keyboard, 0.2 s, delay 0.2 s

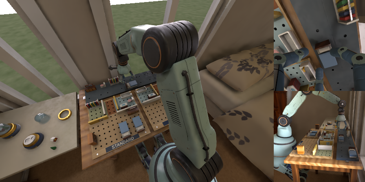R -85 507 493, 1 100 0, 47 0 88, 50, tips 0 -33 147, 29 17 146, -28 16 146. Base. Camera 602, 0 80 60, 100 0 0

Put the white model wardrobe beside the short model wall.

> a40 f3 w20 q17 x1
